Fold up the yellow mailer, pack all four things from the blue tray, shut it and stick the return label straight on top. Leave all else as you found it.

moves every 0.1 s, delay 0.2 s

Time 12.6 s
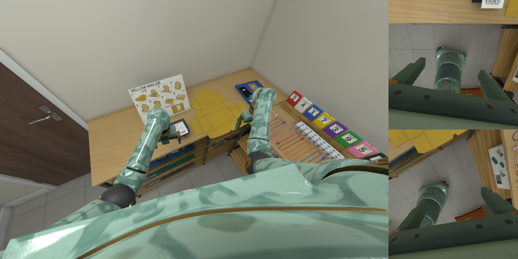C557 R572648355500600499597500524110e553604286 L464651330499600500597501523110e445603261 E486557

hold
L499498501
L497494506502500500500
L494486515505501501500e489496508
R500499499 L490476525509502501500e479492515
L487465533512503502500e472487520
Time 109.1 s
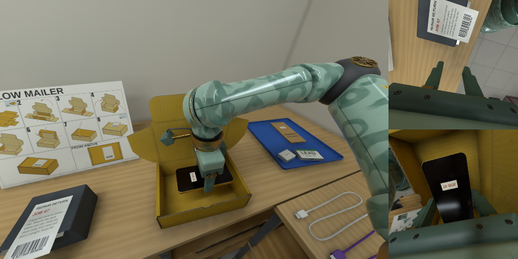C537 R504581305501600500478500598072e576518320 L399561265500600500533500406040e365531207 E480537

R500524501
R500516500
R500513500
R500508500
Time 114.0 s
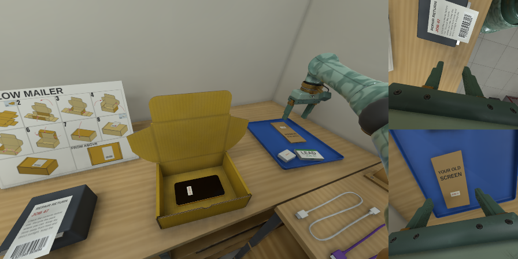C537 R616579380500600500401500488087e604533309 L399560265500600500533500406040e365531207 E480537

hold
hold
hold
R500512499500500500508
R500523498
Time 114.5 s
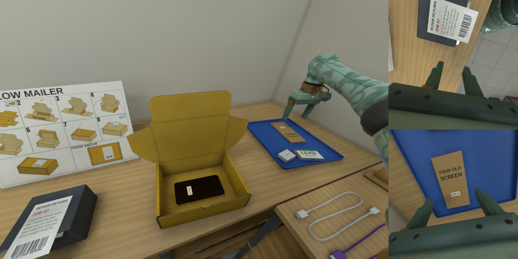C537 R616579380500600500401500488087e605533309 L399560265500600500533500406040e365531207 E480537

R500528498
R500527498
R500524498
R500520499
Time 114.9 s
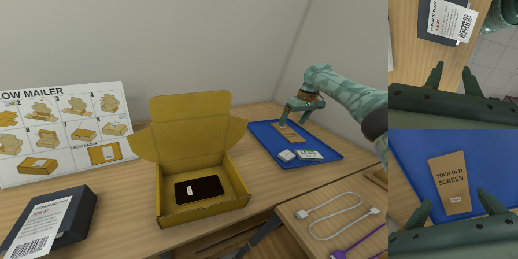C537 R615588379500600500401500488095e606537307 L399560265500600500533500406040e365531207 E480537

R500518500
R500517500
R499510500
hold
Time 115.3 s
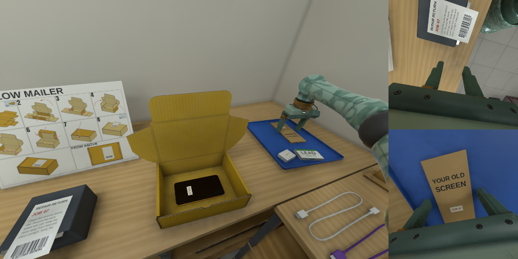C537 R616597379500600500401500488095e607541307 L399560265500600500533500406040e365531207 E480537

hold
hold
R501500499500500500496
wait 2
R500500500500500500496
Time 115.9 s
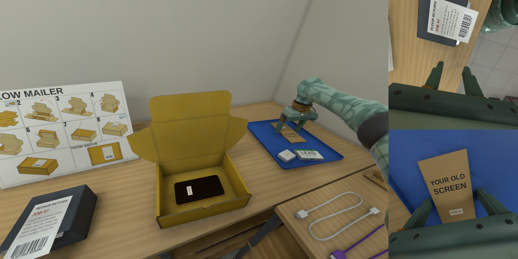C537 R615599379500600500401500488095e607542307 L399560265500600500533500406040e365531207 E480537

hold
R500500500500500500496
hold
R500500500500500501496
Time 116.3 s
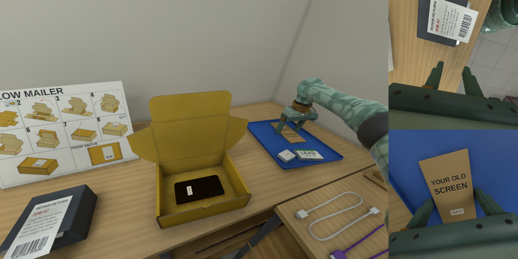C537 R616599379500600500401500488087e607542307 L399560265500600500533500406040e365531207 E480537

hold
R500500500500500500496
hold
R500500499500500500496
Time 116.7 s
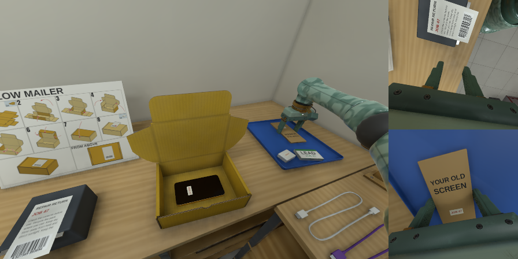C537 R616599379500600500401500488079e607542307 L399560265500600500533500406040e365532207 E480537

hold
R500500500500500500496
hold
hold
R500500499500500500506
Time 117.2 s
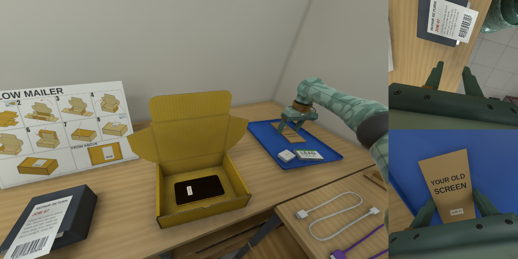C537 R615599379500600500401500488076e607542307 L399560265500600500533500406040e365531207 E480537

hold
hold
R500477500
R498455498500501500500e502480497
R490450488500506500500
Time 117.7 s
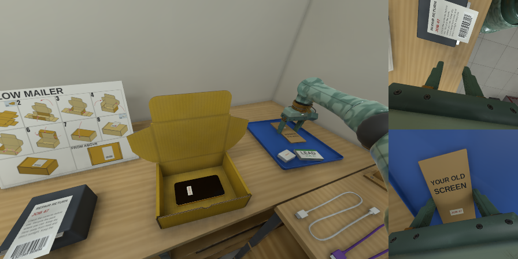C537 R615596379500600500401500488076e607541307 L399560265500600500533500406040e365531207 E480537

R481462477500513500500
R475477471499517500500
R472489468499519501500
R470496467499519501500
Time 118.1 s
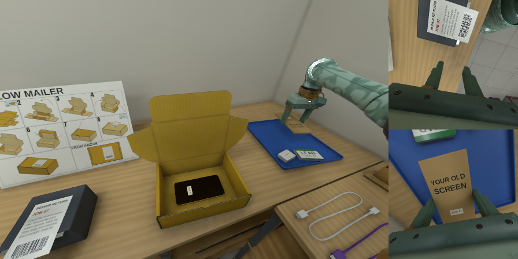C537 R610580373500600501400500500076e612535302 L399560265500600500533500406040e365531207 E480537

R470497466499520501500
R470497466499520501500
R470497466499520501500
R470497466499520500500
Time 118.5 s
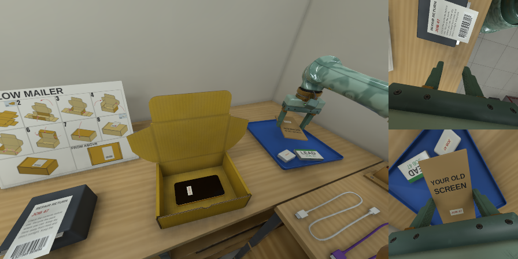C537 R598578360500600501404500528076e620535293 L399560265500600500533500406040e365531207 E480537

R470497466499520501500
R469497466499519501500
R470497467499519501500
R470497467499520500500
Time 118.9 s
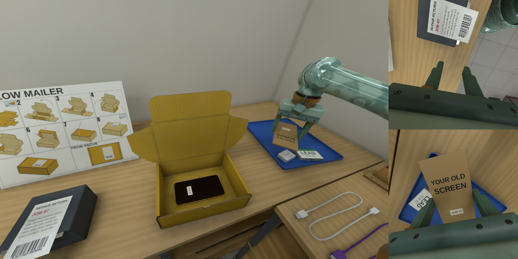C537 R585577346500600501416500554076e624536287 L399560265500600500533500406040e365531207 E480537

R470497467499520500500
R470497466499520501500
R470497466499520501500
R468496466499520501500
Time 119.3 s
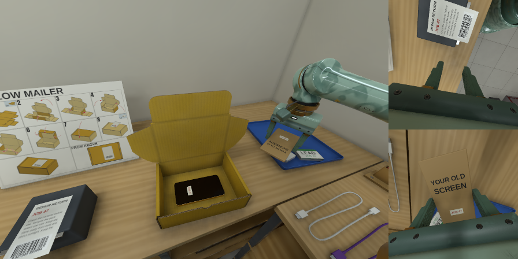C537 R573576333501600501434500575076e625536285 L399560265500600500533500406040e365531207 E480537

R465496467499519501500e492491512
R458497470499516501500e486485521
R452498474499513500500e478481531
R447499480499510500500e468479538
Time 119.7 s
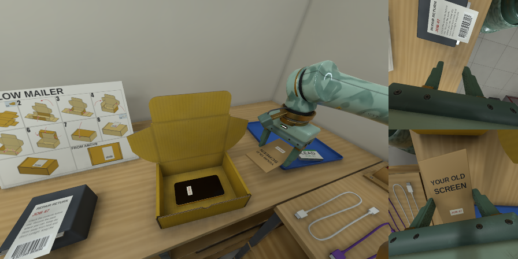C537 R559575320500600501458499591076e624535287 L398561265500600500533500406040e365532207 E480537

R444500485499507501500
R443500486499505501500
R444499486500504501500
R443499486500504501500
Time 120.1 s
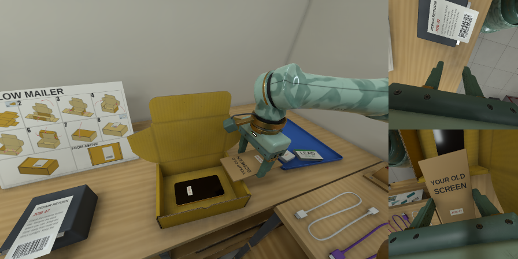C537 R537575312501600500470500595076e611526302 L399561265500600500533500406040e365532207 E480537

R444501487500504502500
R446508488499504502500
R452518490499504501500
R468535495
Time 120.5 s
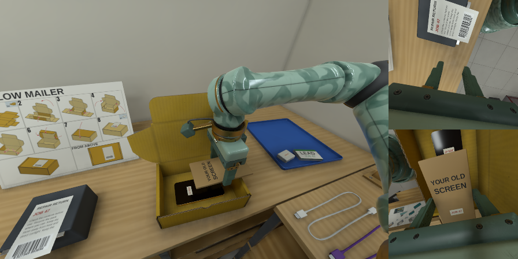C537 R511576307501600500476500597076e583518318 L399561265500600500533500406040e365532207 E480537

R485546500
R496539502
R499524501
R499516499
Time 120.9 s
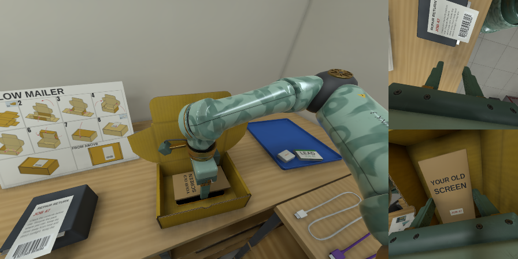C537 R503590306501600499478501598076e573524322 L399561265500600500533500406040e365532207 E480537

R499514499
R500509499
hold
hold
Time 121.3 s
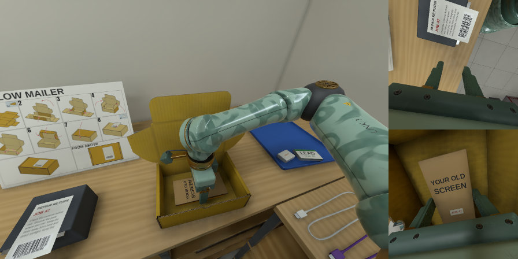C537 R503597306500600500478500598076e572531323 L399561265500600500533500406040e365532207 E480537

hold
hold
R500500500500500500516
hold
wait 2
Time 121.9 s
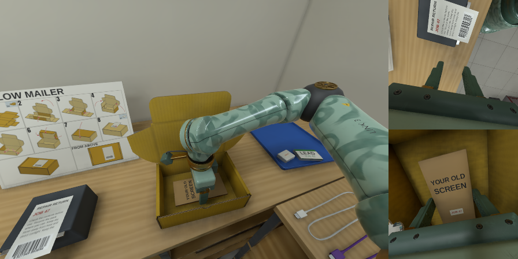C537 R503597306500600500478500598080e572531323 L399561265500600500533500406040e365532207 E480537

R500495499
R501476498
R502456497
R510449498500501500500
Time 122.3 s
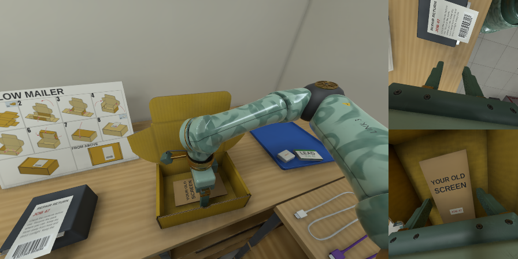C537 R503596306500600499478501598092e572531323 L399561265500600500533500406040e365532207 E480537

R521454500500502500500
R536470506500504500500
R549486510500506500500
R555496512500506500500
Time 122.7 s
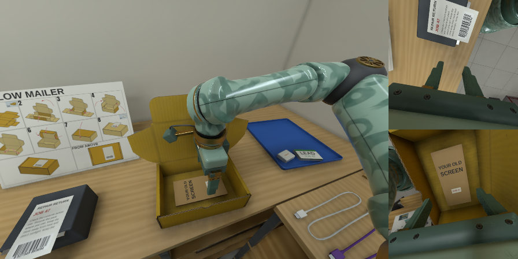C537 R508576306500600500480500598092e578518319 L399561265501600500533500406040e365532207 E480537

R556500511500506499500
R556501512500506499500
R556501512500507499500
R554501513499511499500
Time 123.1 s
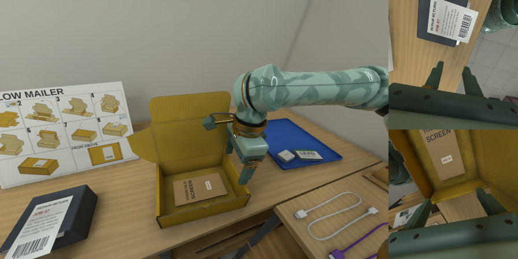C537 R531574311499600500489500599092e601521309 L399561265501600500533500406040e365532207 E480537

R551502513499515499500
R544502513500517499500
R537502512500519499500
R532502511500520499500
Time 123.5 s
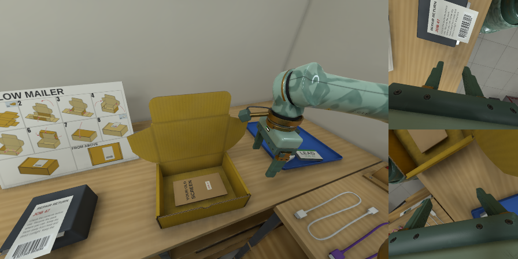C537 R552575316499600499506501600092e619529293 L399561265501600500533500406040e365532207 E480537

R529503511500520499500
R527503511500519499500
R527502510500519499500
R527501510500519499500
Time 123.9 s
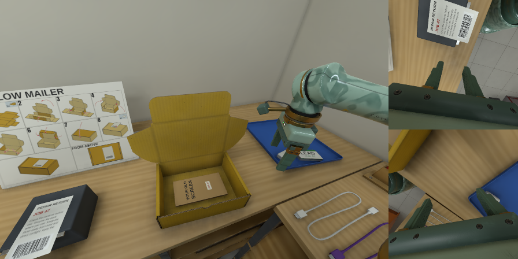C537 R566576321499600500537501593092e626536283 L399561265501600500533500406040e365532207 E480537

R526502510500520500500
R526502510500520500500
R527502510500519499500
R527501511500519499500
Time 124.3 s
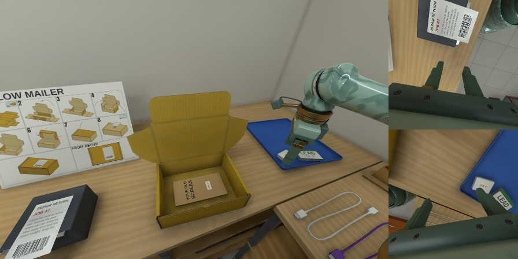C537 R577577326499600500562501579092e629539277 L399561265500600500533500406040e365532207 E480537

R526501511500519500500
R526502510500519500500e502507492
R526502510500519499500e501507493
R526502510500519499500e501505495
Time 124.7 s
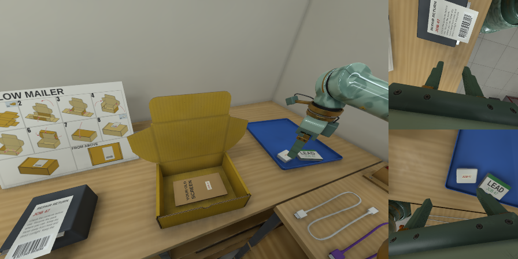C537 R589577330499600499581501559092e630541273 L399561265500600500533500406040e365532207 E480537

R526501510500519500500
R526502510501519500500
R526501511501519499500
R526501510500519499500
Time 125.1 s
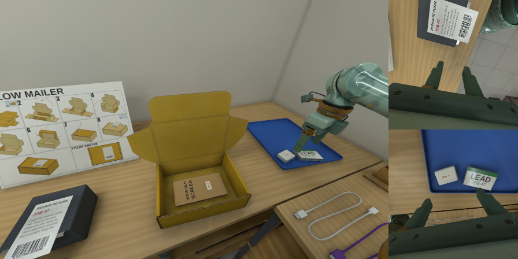C537 R600578334499600500594501534092e631542271 L399561265500600500533500406040e365532207 E480537

R526501510500519500500
R527502510500519500500
R525502510500518499500
R515501506500512499500
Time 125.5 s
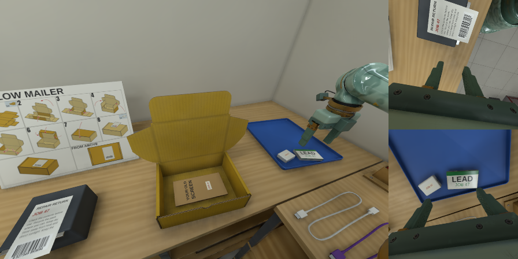C537 R611579339499600500600501506092e631542271 L399561265500600500533500406040e365532207 E480537

hold
hold
R500499499
R501501500500500500506
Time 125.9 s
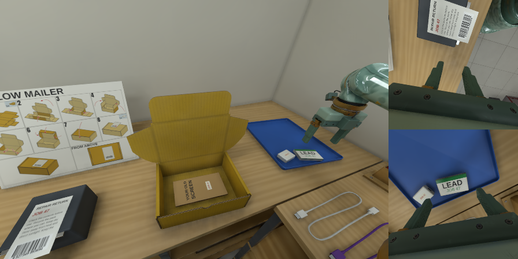C537 R615579340500600499600500496092e631541272 L399561265500600500533500406040e365532207 E480537

R500511501
R500522501500499500500
R501528501
R501527501e500507495
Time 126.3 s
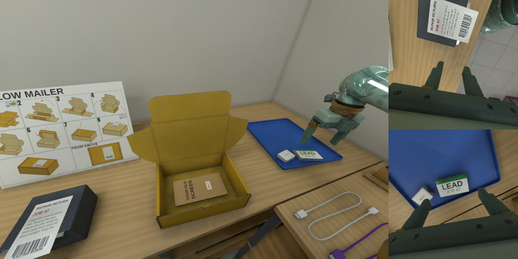C537 R615582341500600499600500496098e631542272 L399561265500600500533500406040e365532207 E480537

R500524500
R500520500
R500518499
R500517499
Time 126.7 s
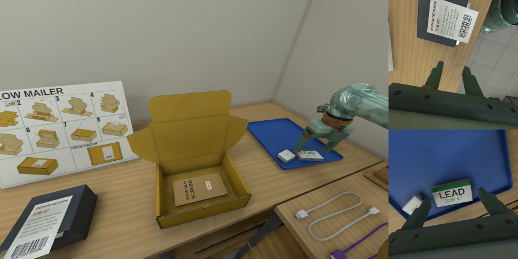C537 R615593341500600499600500497098e631543270 L399560265500600500533500406040e365531206 E480537

R500511499
hold
hold
hold
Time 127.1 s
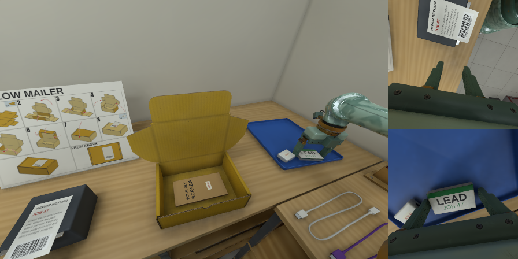C537 R615599341501600500600499497098e631544270 L399560265500600500533500406040e365531207 E480537

R500500500500500501496
hold
R500500500500500500496
hold
R500500500500500500496
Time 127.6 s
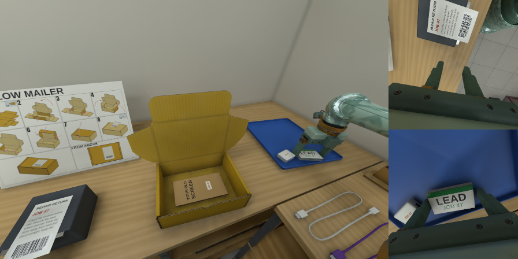C537 R615599341500600500600500496090e631544270 L399560265500600500533500406040e365531207 E480537

hold
R500500500501500501496
hold
R500500500500500500496
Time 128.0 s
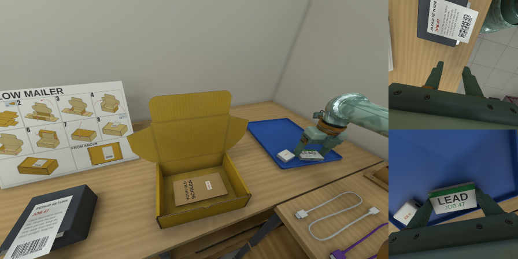C537 R615599341500600500600500496085e631544270 L399560265500600500533500406040e365531207 E480537

hold
hold
hold
R500478499
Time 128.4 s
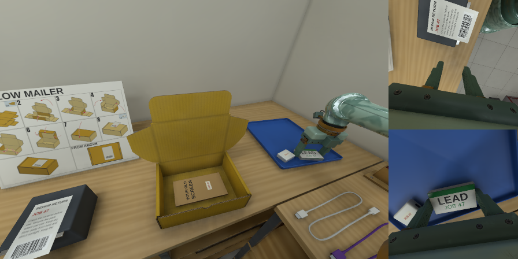C537 R615599341500600500600500496084e631544270 L399560265500600500533500406040e365531207 E480537

R498458498
R487452494500499500500
R474460489500497500500
R462474484499496500500
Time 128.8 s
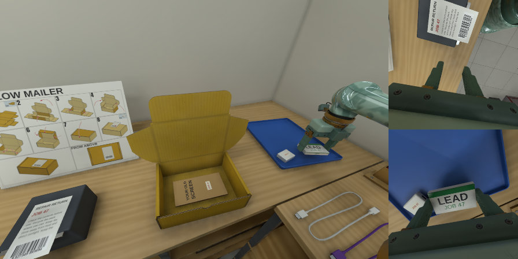C537 R614588340500600500600500496084e631543270 L399560265500600500533500406040e365531207 E480537

R455486481499495500500
R451493479499494500500
R449495478500494500500
R449495478500495501500
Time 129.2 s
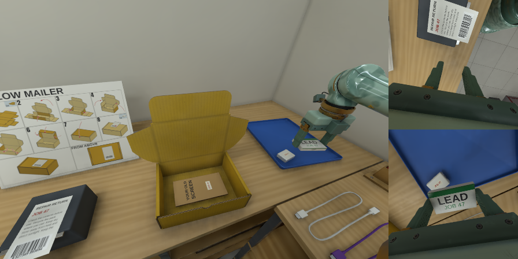C537 R595578333501600500600499503084e631541272 L399560265500600500533500406040e365531207 E480537

R450495479499495501500
R450495479499495501500
R449495478499495500500
R449495478500495500500e485485528 Le499500500
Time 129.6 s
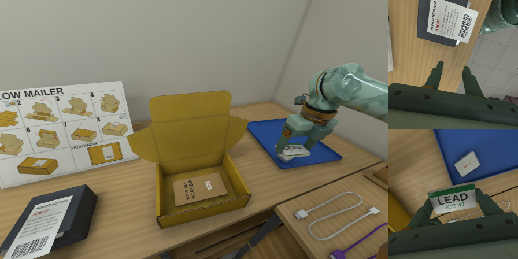C537 R575576325500600500599500511084e628538278 L399560265500600500533500406040e365531207 E480537

R449495478500495501500e482480529 Le499500500
R449495480500495501500e477479533
R449497481499496501500e471480534
R448498482499497501500e464479536
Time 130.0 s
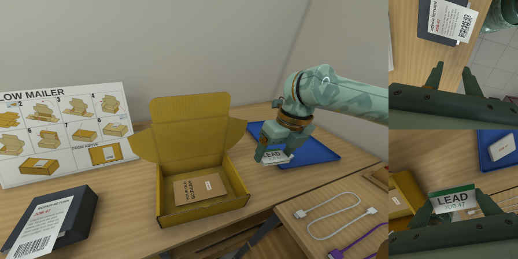C537 R556576318500600500599500517084e623534288 L398561265500600500533500406040e365532207 E480537

R448498483e460476535
R448499484e454478534
R448500484500499501500e449482532
R448506485500498501500
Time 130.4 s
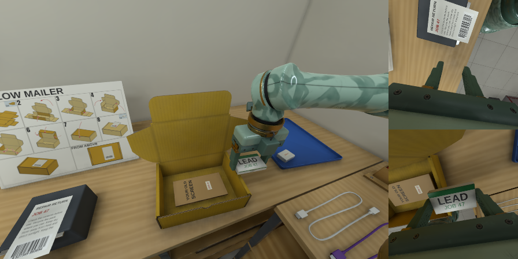C537 R535574310501600500598499520084e609524303 L399561265500600500533500406040e365532207 E480537

R453514487
R468530494
R484542500
R495537501
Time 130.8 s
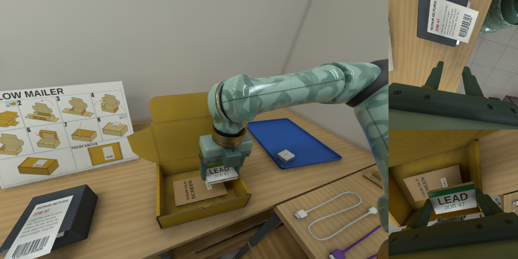C537 R515578305501600500598499522084e588518316 L399561265500600500533500406040e365532207 E480537

R499523500
R500515499
R501513499
R501509500
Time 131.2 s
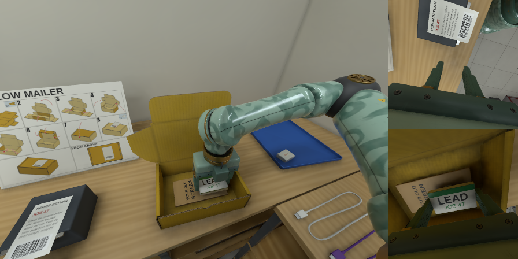C537 R512592306500600500598500522084e583527320 L399561265500600500533500406040e365532207 E480537

hold
hold
R500499499
hold
hold
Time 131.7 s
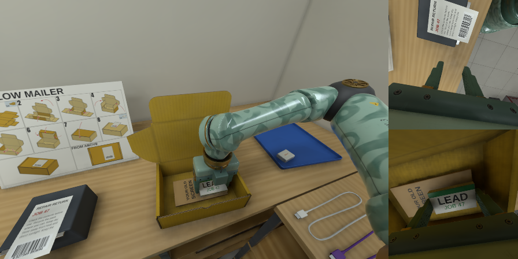C537 R512595306500600500598500522084e583529320 L399561265500600500533500406040e365532207 E480537

hold
hold
hold
R501499499500500500516
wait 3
R500488499
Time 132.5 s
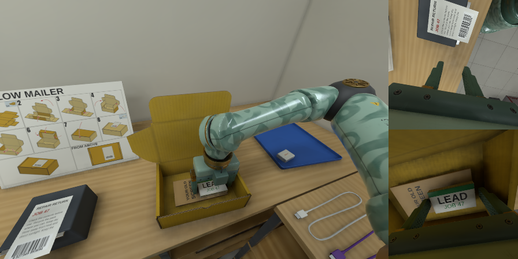C537 R513595306500600500598500522100e583529320 L399561265500600500533500406040e365532207 E480537

R501466497
R508452498500499500500
R520453501500497500500
R534466507500495500500
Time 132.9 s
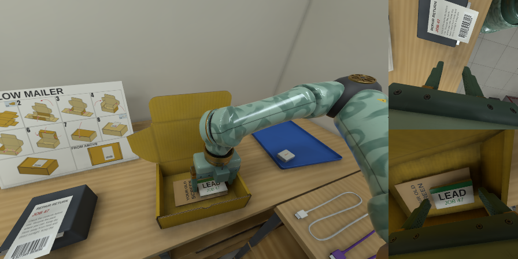C537 R513589305500600500598501522100e584524319 L399561265500600500533500406040e365532207 E480537

R547483512500494499500
R553495514500493499500
R555500515500493499500
R554501515500491499500
